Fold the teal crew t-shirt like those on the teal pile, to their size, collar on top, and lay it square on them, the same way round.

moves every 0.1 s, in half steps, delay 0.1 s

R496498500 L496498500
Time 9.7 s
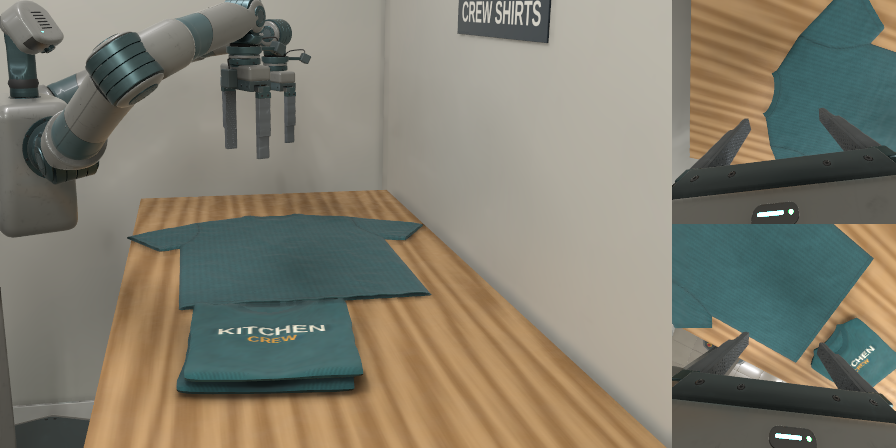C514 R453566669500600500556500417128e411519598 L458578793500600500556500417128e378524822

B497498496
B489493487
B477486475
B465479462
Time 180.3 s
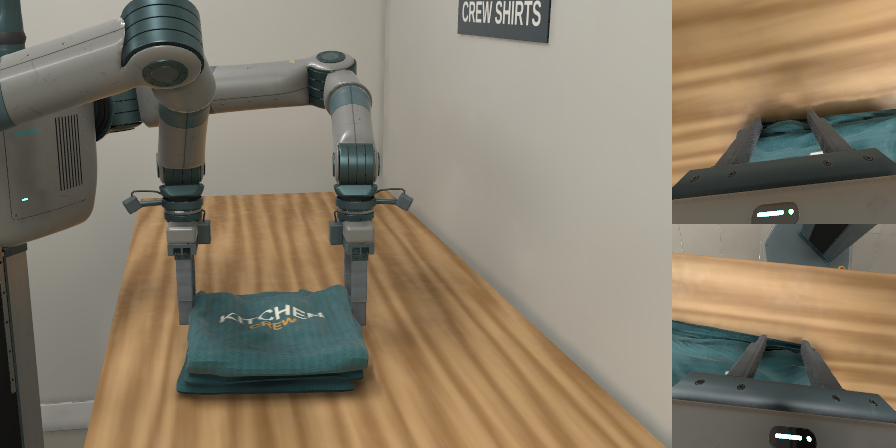C514 R434625594500600500488500599064e442504529 L507626597500600500512500401084e494529676

R514502501 L482498496
R514502501 L482500496
R512502500 L482500496
R510500501 L483500498
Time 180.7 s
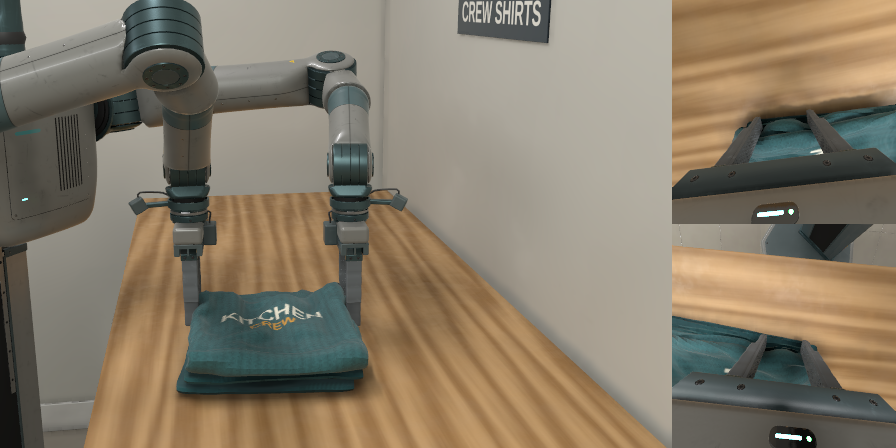C514 R437626595500600500488500599064e442505529 L505626597500600500512500401084e494529676

R507500501
hold
hold
hold
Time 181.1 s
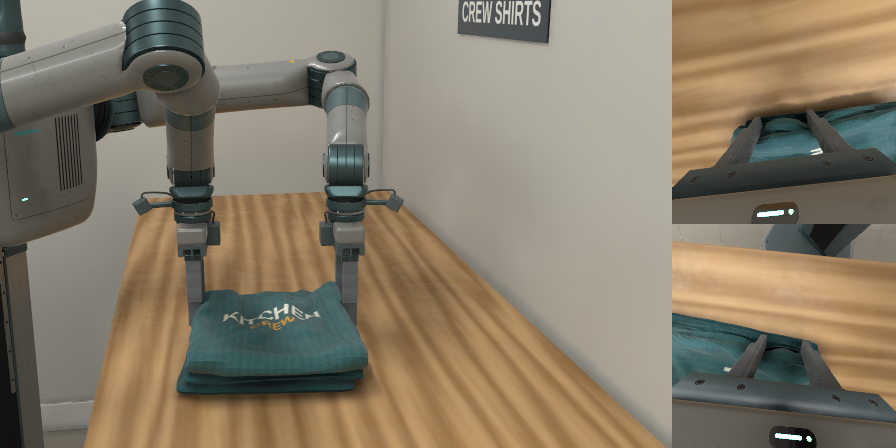C514 R438626595500600500488500599064e442506529 L503626597500600500512500401084e494529676

hold
R488498500 L504498500
R478498498e499496503 L513498502
R471498498e498494505 L523496504
R466498496e499494503 L528496505
R463496495e498494501 L530494504
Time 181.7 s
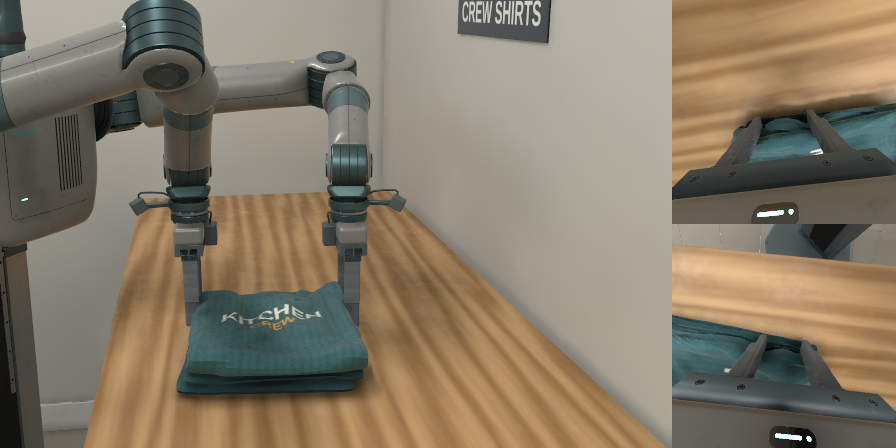C514 R436626595500600500488500599064e442505529 L505626597500600500512500401084e494529676

R465496494e499496498 L530494504500500500500
R465494494e497494499 L529492502
R468492495500500500504 L526490502500500500503
R472486495 L522484499
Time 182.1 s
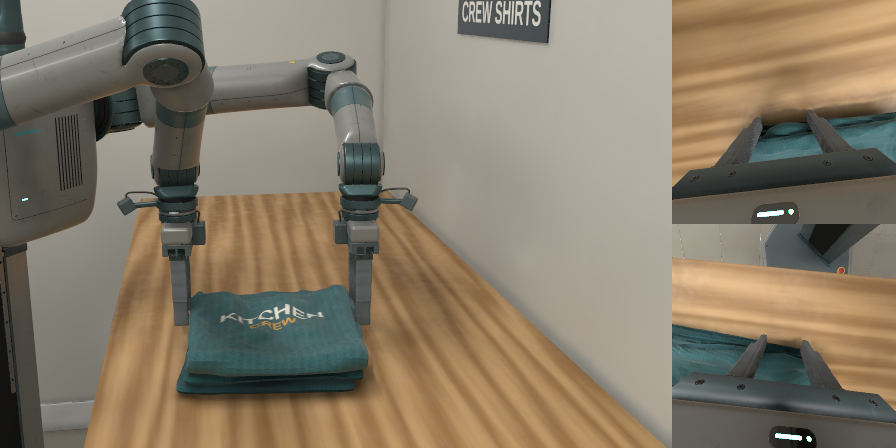C514 R431626594501600500488500599064e442504530 L510625598500600500512500401084e494529677

R476476493500500500510 L520472498500500500504
R481452490 L516450496e499474494
R483426486500500500507 L512426493500500500505e497462495
R488404482 L510404490e494448494
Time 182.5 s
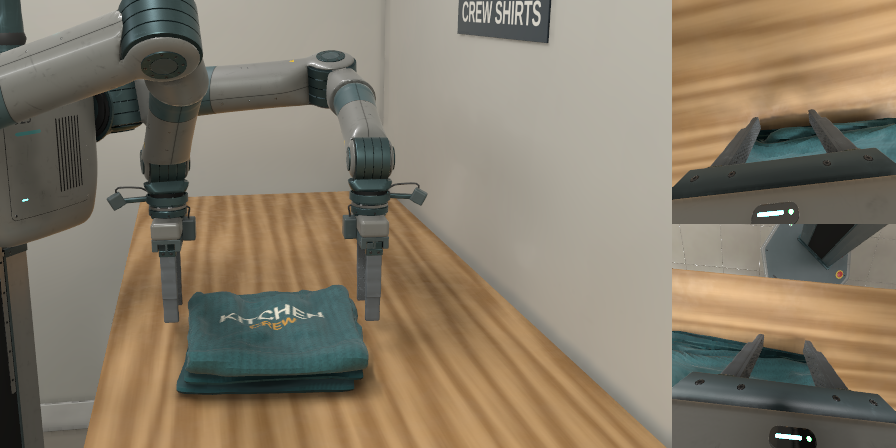C514 R428623593501600500488500599074e440501529 L513622598499600500512500401091e494528677

R490392478501500502507 L506394485500500500505
R496388472 L504388482
R501388468501500502507 L499390478500500500505
R503390460e439436426 L496392472
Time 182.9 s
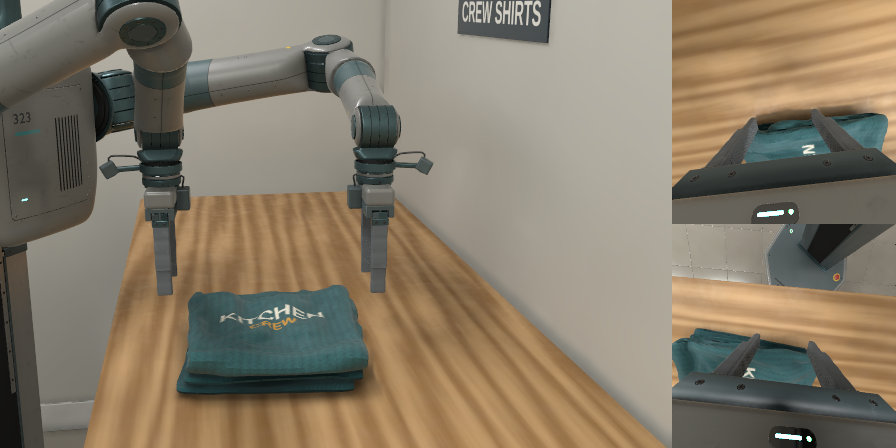C514 R427608590500600500488500599088e434490523 L515608596500600500512500401101e493520676

R508392452500500500507 L493392467500500500504
R509392442 L491390462
R511392437500500500507 L488390457500500500505
R513394429 L486392450
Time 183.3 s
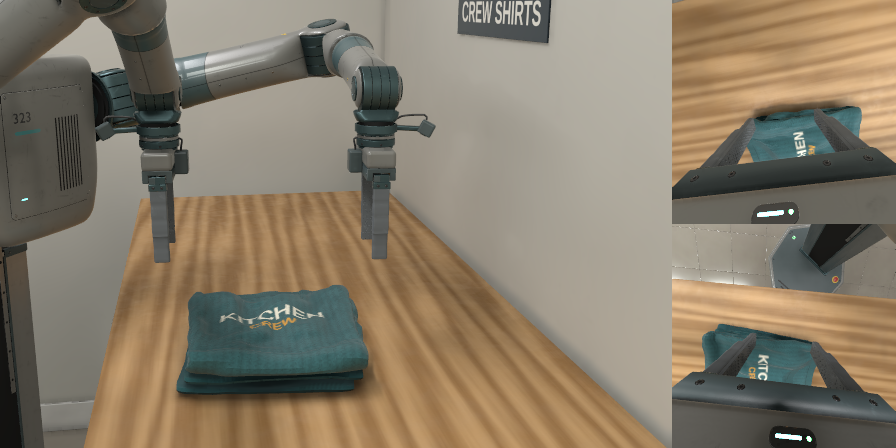C514 R428591584500600501488499599102e424480511 L515591592499600500512500401110e492512673

R515396423498500501506 L483394448500500500504e489444447
R518398420 L481396444
R519400419498500501505 L479398445500500500504
R519404419500500500500 L478404444
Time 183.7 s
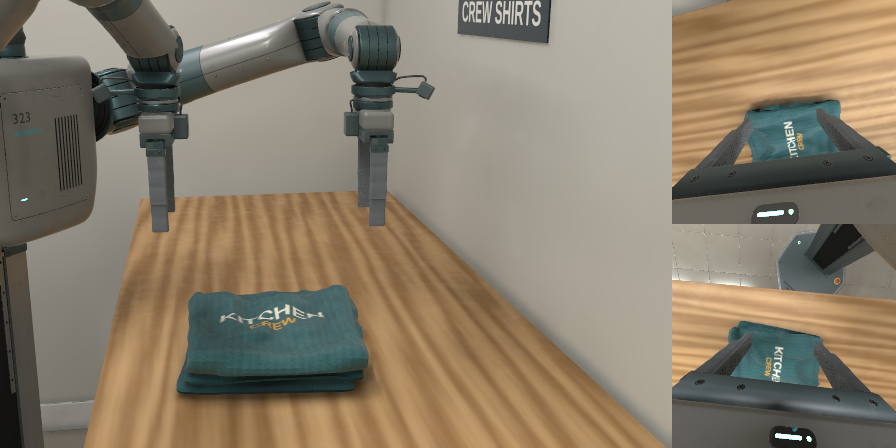C514 R431575573500600500488500599115e412475497 L513575584499600500512500401119e490504667

R519408419500500500504 L478408444500500500503
R520414420e433496436 L476414445
R521420422500500500504e439496447 L476418445
R521426427 L477424449
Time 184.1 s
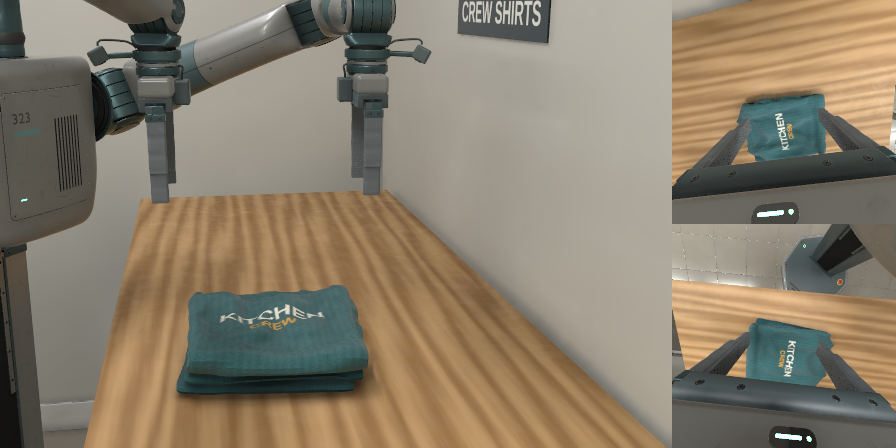C514 R434561561500600501488499599124e401474485 L510561576499600500512500401126e488497658

R519434435 L479430454
R513452454 L484450467
hold
hold
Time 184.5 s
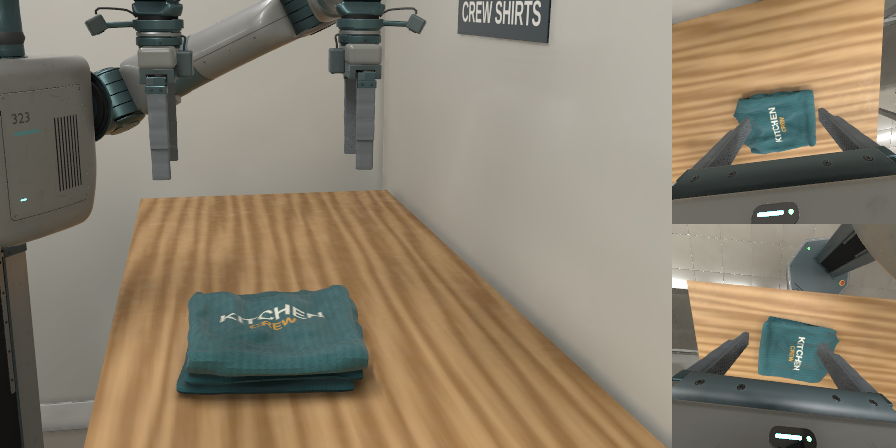C514 R438551550500600501488499599128e393474478 L507550568499600500512500401126e486492651

hold
hold
R498498501
hold
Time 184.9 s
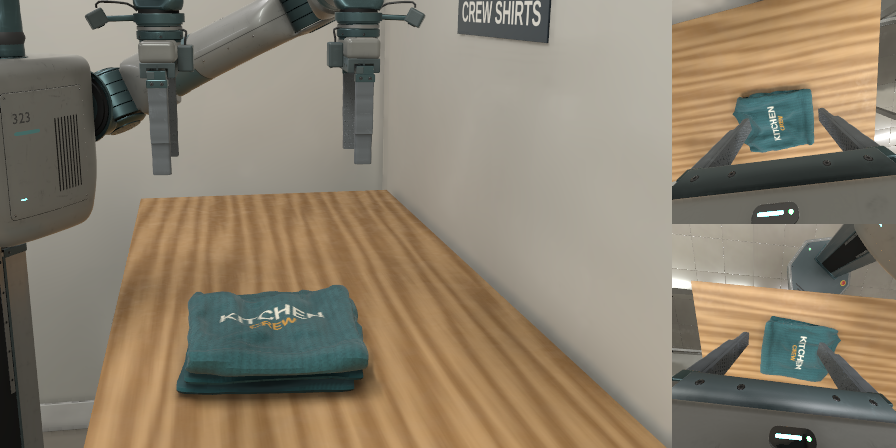C514 R438549549500600501488499599128e392474477 L507549567499600500512500401126e485491650

hold
hold
R499498503
hold
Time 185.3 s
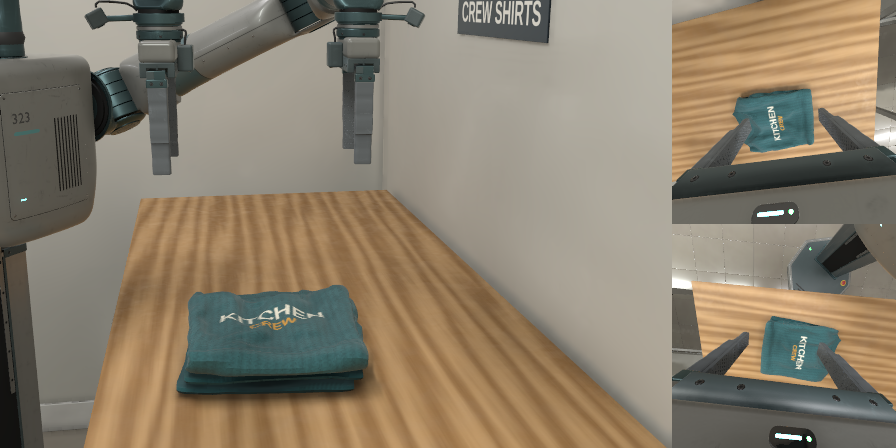C514 R438549549500600501488499599128e392474478 L507549567499600500512500401126e485491650

hold
hold
hold
